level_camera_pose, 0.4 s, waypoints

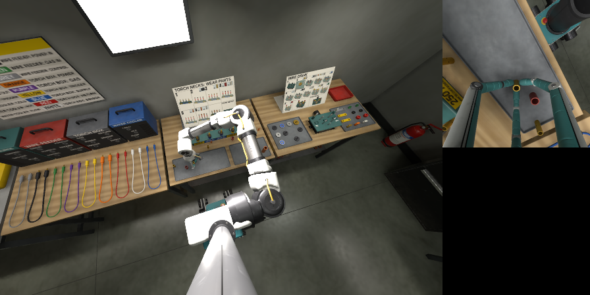R -206 1052 333, 0 100 0, -74 0 -67, 16, tips 0 -13 199, 13 8 199, -13 8 199. Base. Camera 1081, 0 92 40, 100 0 0
R449763333500600500426500433016t500500500i500500500m500500500 B500500500

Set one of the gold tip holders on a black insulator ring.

R449763333500600500426500432000t500506498i495496498m506497498
